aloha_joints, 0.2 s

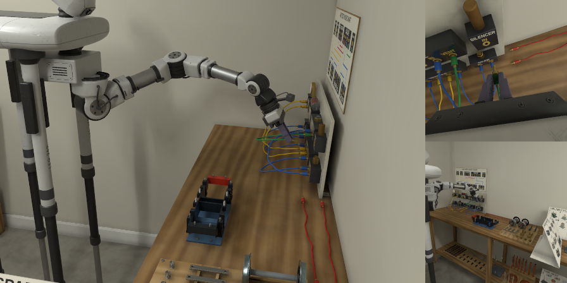R joints -47 110 100 79 85 53 -30, 956 68 203, 57 -5 -82, -9 -100 0, 12. Torso joints 688. Base. Camera 892 -1310 717, -14 92 -37, 98 17 4
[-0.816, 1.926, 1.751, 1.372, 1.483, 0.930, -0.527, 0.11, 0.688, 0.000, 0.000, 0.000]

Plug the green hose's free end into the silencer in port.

[-0.744, 1.904, 1.766, 1.271, 1.523, 0.961, -0.572, 0.00, 0.688, 0.000, 0.000, 0.000]
